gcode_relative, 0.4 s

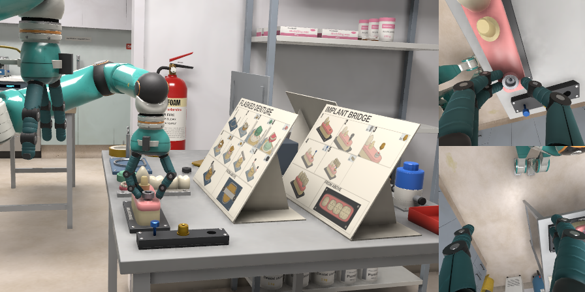R 323 -185 256, 0 0 -100, 0 100 0, 126, tips 0 -75 146, 12 74 147, -12 74 147. L 470 154 82, 0 0 -100, 98 -22 0, 30, tips 0 24 145, 12 -23 146, -12 -23 147. Base. Camera 527 -964 398, 9 98 -18, 100 -8 5

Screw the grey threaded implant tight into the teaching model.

T2 G91 G1 X-0.7 Y1.7 Z0.4 A0.0 B0.0 C46.0 S29.8
